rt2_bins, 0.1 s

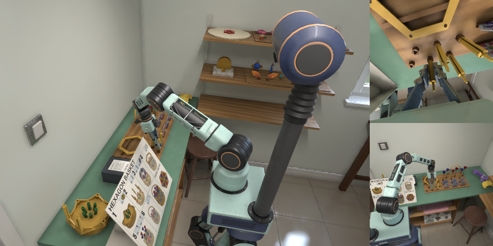R 419 -376 66, -35 0 -94, 0 -100 0, 14. Base. Camera 141 705 970, 10 -83 -55, -99 -15 6

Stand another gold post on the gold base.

0 128 128 145 128 128 128 255 128 128 128
